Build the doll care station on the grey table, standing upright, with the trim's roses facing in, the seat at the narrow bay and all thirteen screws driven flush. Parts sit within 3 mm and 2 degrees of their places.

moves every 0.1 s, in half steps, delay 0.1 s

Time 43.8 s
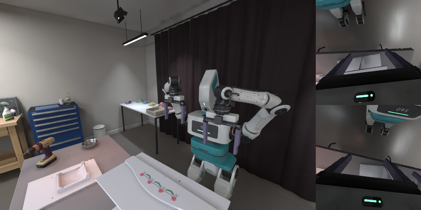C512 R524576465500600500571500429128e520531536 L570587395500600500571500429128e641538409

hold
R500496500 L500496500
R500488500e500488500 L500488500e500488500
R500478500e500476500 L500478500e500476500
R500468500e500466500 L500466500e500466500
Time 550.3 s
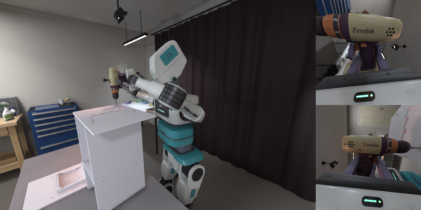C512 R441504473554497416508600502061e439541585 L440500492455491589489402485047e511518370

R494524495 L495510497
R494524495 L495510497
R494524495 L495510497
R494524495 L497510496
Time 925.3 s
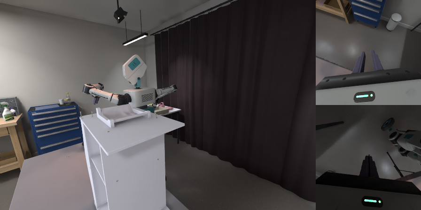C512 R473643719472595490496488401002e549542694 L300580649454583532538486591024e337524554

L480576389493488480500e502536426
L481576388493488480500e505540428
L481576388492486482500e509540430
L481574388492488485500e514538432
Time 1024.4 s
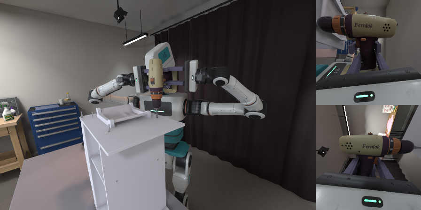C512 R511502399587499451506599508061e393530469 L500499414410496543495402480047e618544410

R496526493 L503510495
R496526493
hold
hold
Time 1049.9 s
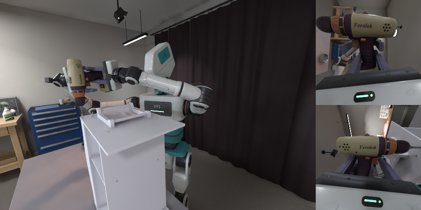C512 R423500406589500454505599510090e378552490 L413495422410496544495402481047e544523391

R501500502
R501502502 L502498499
R501504502500500500460
R500502500500500500460 L500500500
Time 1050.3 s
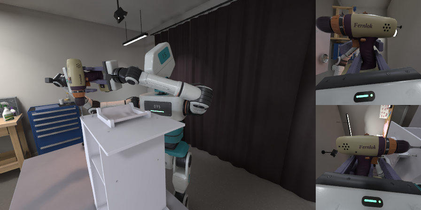C512 R423501406589500454505599510090e378552490 L413495422410496544495402481047e544523391

R500500500500500500460
R502504499502500499460 L500502500
R499520496504500499490 L500504497506500498500
R498524491506500498490 L500504497
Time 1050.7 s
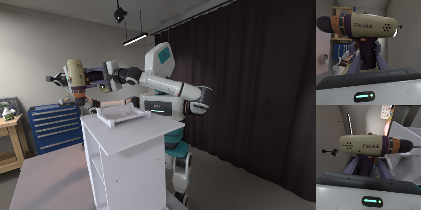C512 R423499407589499454505600508061e378552490 L413496422410496543496402482047e545523391

R499526493506500498490 L500506497
R499526493506500498490 L500506497507502496500
R496524493506500498490 L500508497
R496528493507500499490 L499508496
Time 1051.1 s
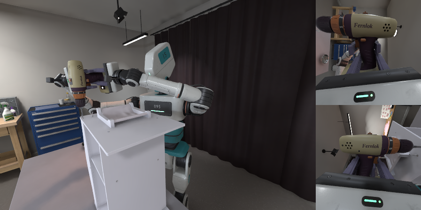C512 R424500407589499454505600508061e378553490 L413497422410496544496402482047e545524390

R495530491509500498490 L499510496
R495530491507500496490 L497510497
R495530491 L497510497
R497530490 L498510494509500495500
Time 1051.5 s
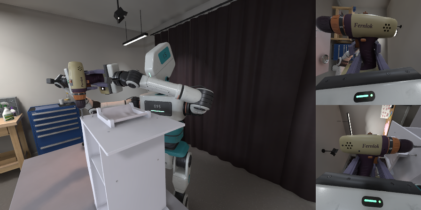C512 R424502408589499454505600508060e378554491 L413499423410495544496402482047e545525390

R497530490 L498510494
R497528490 L498508494
R496528488 L498508494
R497528490 L498508494
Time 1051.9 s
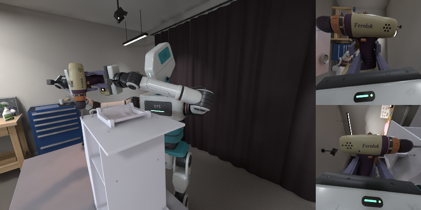C512 R424503408589499454505600508061e378555491 L413500423410495543497402482047e545526389

R497528490 L499508496
R497528490 L499508496
R497530487 L501510492
R496530485
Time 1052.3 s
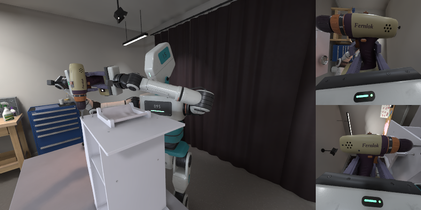C512 R424503408589499455505600508061e378555491 L413500423410494542498402481047e545527389

hold
hold
hold
hold
R495530484509502498530
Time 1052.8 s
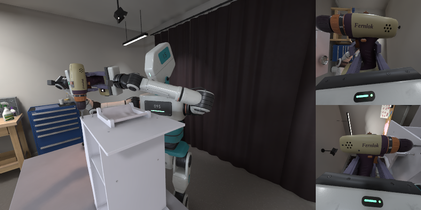C512 R424504408589499454505600508060e378555492 L413500423410493542498402482047e545527389

hold
hold
R494518487
hold
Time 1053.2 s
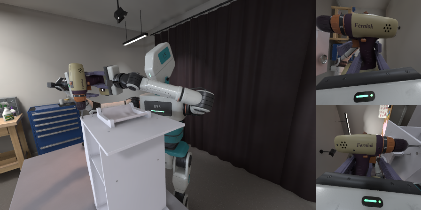C512 R424507407589501454505599510091e378556492 L413500422410494544497402479047e545527389

L497514500
R495504494503500497500
hold
hold
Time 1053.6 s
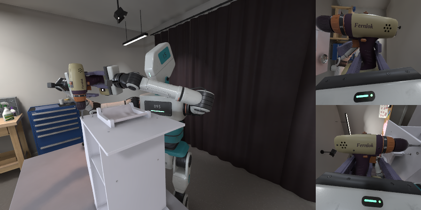C512 R424507407589500454505599511091e378556492 L413500422410494543497402480047e545527389

hold
hold
hold
hold
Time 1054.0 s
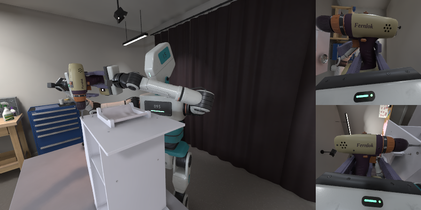C512 R424507407589500454505599511091e378556492 L413500422410494543497402480047e545527389

hold
hold
hold
hold
hold
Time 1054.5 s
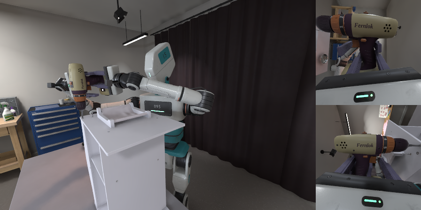C512 R424507407589500454505599511091e378556492 L413500422410494543497402480047e545527389

hold
hold
hold
hold
R494478492500500497500 L497486500503502495500
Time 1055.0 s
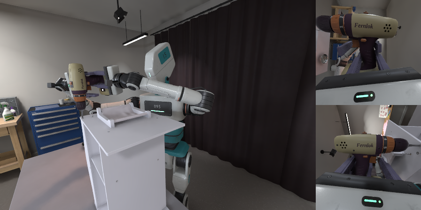C512 R424507407589500454505599511091e378556492 L413500422410494543497402480047e545527389

R494450492499500498500 L497460500502502496500
R495436504497498500500 L497434505500500500500
R495440519497498503500 L495424519497498505500
R484466531 L485450533497498505500
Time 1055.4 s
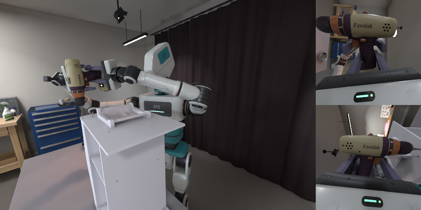C512 R422495407589500455505599509090e379549488 L412491423410496544494402479047e542520393

R475494533 L475482533
R481506521 L480500519500500503500
R494502508500498500500
hold
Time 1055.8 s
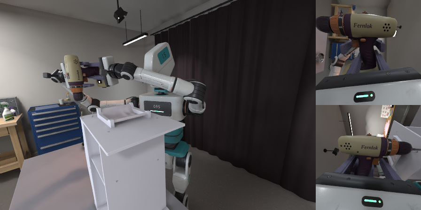C512 R418495412589500455505599509090e378549491 L407490428410495544495402479047e539519395

hold
hold
hold
L503494503
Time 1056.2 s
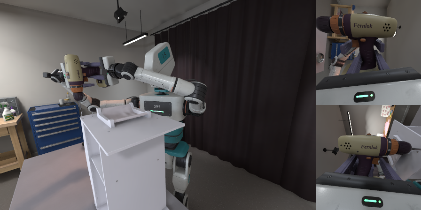C512 R418494412590500456505599509090e378548490 L408490427410495544495402479047e539519394

hold
hold
hold
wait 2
R504500502
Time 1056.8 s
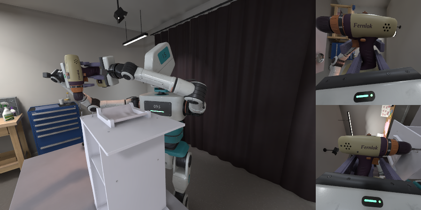C512 R418494412590500456505599509090e378548490 L408490427410495544495402479047e539519394

hold
hold
hold
R504504505500502500500 L504498502
R507508505 L505504503
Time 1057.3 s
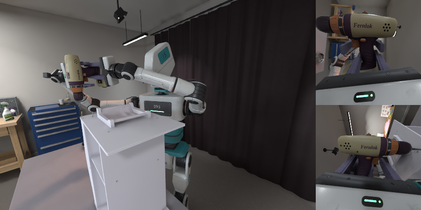C512 R418495412590500456505599509090e378549490 L408490427410495544495402479047e539519394

R505508503500502500500 L505504503
R501506502500504500500 L504502502
R500506503 L503500500
R501506502500502500500 L503500503
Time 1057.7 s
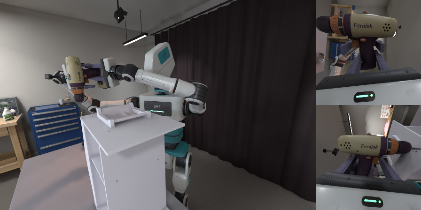C512 R419497412589500453505599509090e377551493 L408492427410495544495402479047e540520394

R501506502502502499500 L503498503
R501504502 L501498502
R501502502
L501496502
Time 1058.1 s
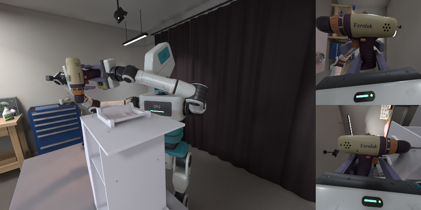C512 R419498412588500453506599510090e377552494 L408493428410495544496402479047e540520393

R502500499 L502496499501500502500
R500500497 L500496497
R499500496 L499496496500500500500
L497496497
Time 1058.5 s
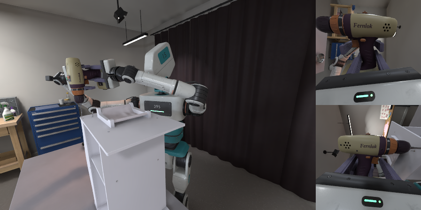C512 R418498412588500453506599510090e377552493 L408493427410494544496402479047e540521393

R499498498
hold
L500496497
hold
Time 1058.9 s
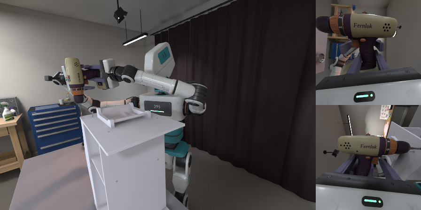C512 R418498411588500453506599510090e377551493 L408493427410495544496402479047e539521393

hold
hold
hold
hold
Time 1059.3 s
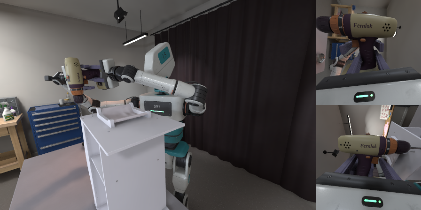C512 R418498411588500453506599510090e377551493 L408493427410495544496402479047e539521393

hold
hold
hold
hold
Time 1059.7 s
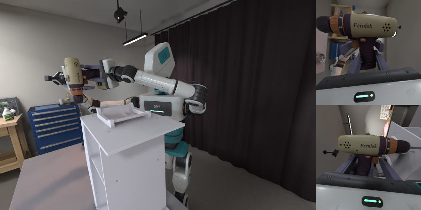C512 R418498411588500453506599510090e377551493 L408493427410495544496402479047e539521393

hold
hold
hold
hold
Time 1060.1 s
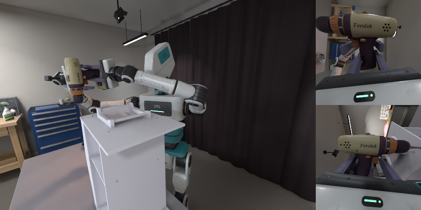C512 R418498411588500453506599510090e377551493 L408493426410495544496402479047e539521393

hold
hold
hold
hold
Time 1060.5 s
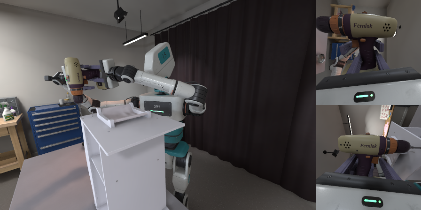C512 R418498411588500453506599510090e377551493 L408493426410495544496402479047e539521393

hold
hold
hold
L503496503
hold
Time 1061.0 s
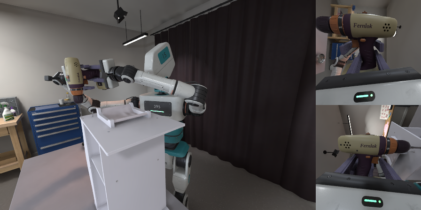C512 R418498411588500453506599510090e377551493 L408493427410495544496402480047e539521393

hold
hold
R501500502
R501502502500500500460 L501498502
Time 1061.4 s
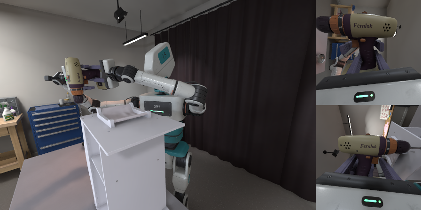C512 R418498411588500453506599510090e377551493 L408493427410495544496402480047e539521393

R501502502502500499460 L501498502503500500500
R501502502502500499460 L501498502504500499500
R501502502 L500500500
R500508500501500502460 L498502501
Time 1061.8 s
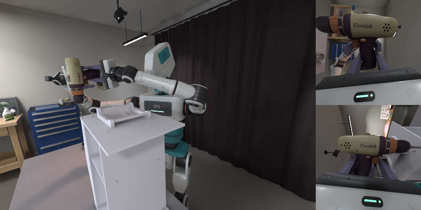C512 R418496412588498452507599509061e377551493 L408493427410494544496402480047e539521393

R499522496506500501460 L499502498
R501522494506500501490 L499504496505500496500
R501522494506500501490 L500504497
R501524494506500501490 L500506497505500496500
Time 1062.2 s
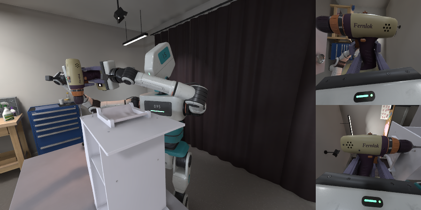C512 R418498412588499452506599510061e377552494 L408494427410494544497402479047e539522393

R499524496 L500506497
R499526496 L500508497506500495500
R499526496 L500508497
R499526493 L499508496
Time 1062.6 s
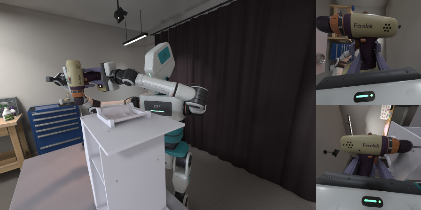C512 R418499412588499452506599509060e377553494 L408496428410493544497402480047e540523392

R499526493 L499508496
R499526493 L499508496
R498526494 L499508496
R498524494 L499508496
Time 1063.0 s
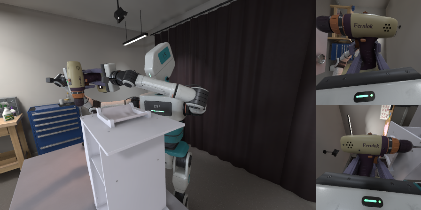C512 R418500412588499453506599509060e377554495 L408497427410493543497402480047e540524392

R498524494 L499506496
R498524494 L499506496
R498524494 L499506496
R499524493 L499506496
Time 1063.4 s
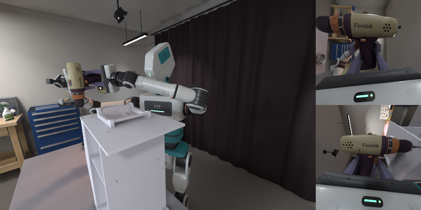C512 R418502412588499453506599510060e377554495 L408498427410493543497402479047e540525391

R501524494 L500506497
R501524494 L500506497
R499524496 L500506497
hold
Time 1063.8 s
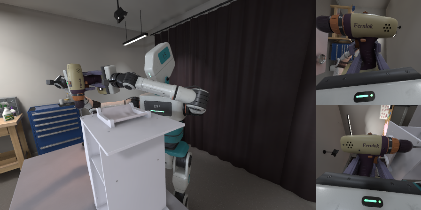C512 R418503412588499453506599510060e377555496 L408499427410493543497402479047e540525391

R498522494 L500504497
R499524493 L502506496
R500526490 L503508495
L502508493
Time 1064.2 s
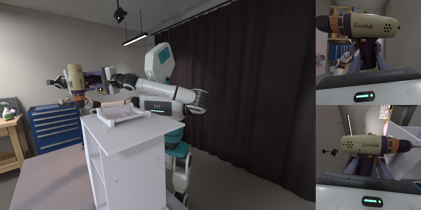C512 R418503413588500453505599509060e377555496 L408500428410492542499402479047e540526391

R497526490
R497526490 L499508493
hold
R498526488507500496530
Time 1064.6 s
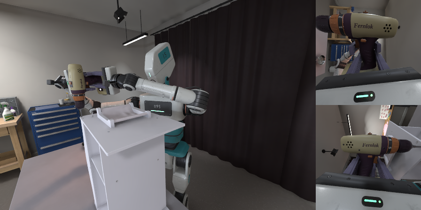C512 R418503413588500453505599509060e377555496 L408500428410492542499402480047e540526391

hold
R498526488
hold
hold
hold
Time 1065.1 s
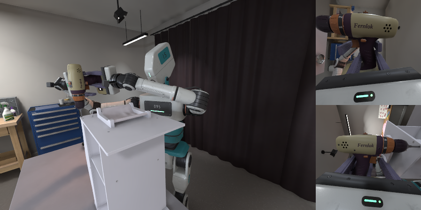C512 R418506412588500453506599511091e377556496 L408499427410492544498402478047e540526391

hold
hold
hold
hold
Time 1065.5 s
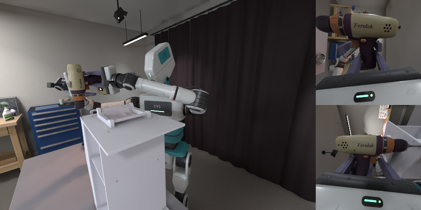C512 R419506412588500453506599511091e376556497 L408499427410493544497402478047e540526391

hold
hold
hold
hold
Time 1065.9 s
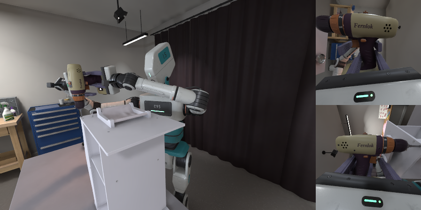C512 R419506412588500453506599511091e376556497 L408499427410493544497402478047e540526391

hold
hold
hold
hold
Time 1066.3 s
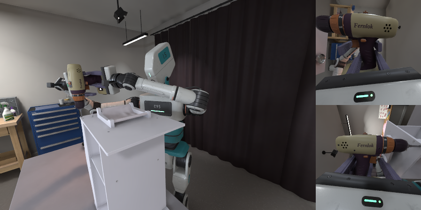C512 R419506412588500453506599511091e376556497 L408499427410493544497402478047e540526391

hold
hold
hold
hold
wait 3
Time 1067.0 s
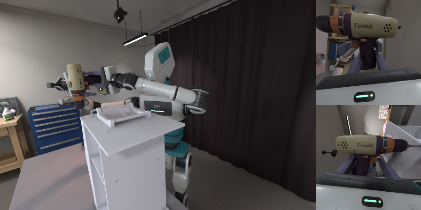C512 R419506412588500453506599511091e376556497 L408499427410493544497402478047e540526391

hold
hold
hold
hold
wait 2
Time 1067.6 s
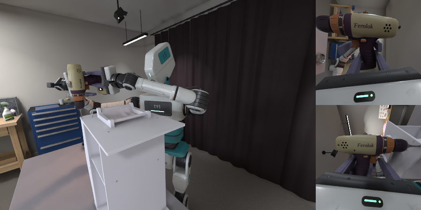C512 R419506412588500453506599511091e376556497 L408499427410493544497402478047e540526391

hold
hold
hold
hold
hold
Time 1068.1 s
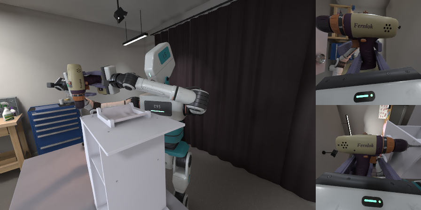C512 R419506412588500453506599511091e376556497 L408499427410493544497402478047e540526391

hold
hold
hold
hold
hold
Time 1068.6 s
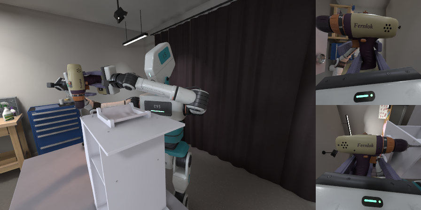C512 R419506412588500453506599511091e376556497 L408499427410493544497402478047e540526391

hold
hold
hold
hold
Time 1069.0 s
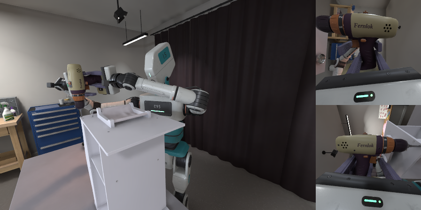C512 R419506412588500453506599511091e376556497 L408499427410493544497402478047e540526391

hold
hold
hold
R497500497 L499506498
R499480496500498500500 L499486498502500496500
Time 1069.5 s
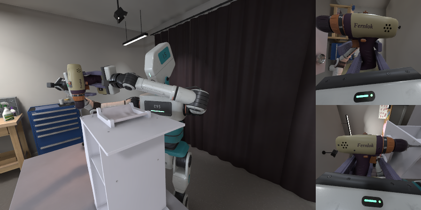C512 R419506412588500453506599511091e376556497 L408499427410493544497402478047e540526391

R500456497498496501500 L499462498
R507440499497496503500 L504436499500500500500
R518440503496496501500 L518424503495500504500
R542462504496496501500 L542450504
